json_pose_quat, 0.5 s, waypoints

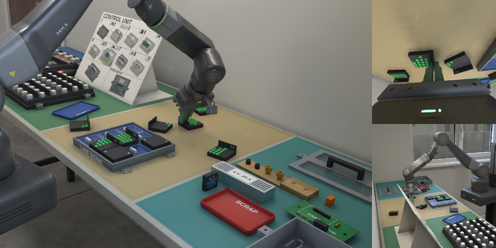R 660 -91 849, 16 49 -86, -95 31 0, 3. Base. Camera -304 -827 1327, 74 56 -38, 62 -79 5
{"arm": {"position": [0.660, -0.091, 0.849], "rotation": [0.216, -0.568, 0.778, 0.156], "gripper": 0.003}, "base": [0.000, 0.000, 0.000]}

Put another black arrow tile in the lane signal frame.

{"arm": {"position": [0.657, -0.090, 0.871], "rotation": [0.211, -0.587, 0.765, 0.162], "gripper": 0.000}}
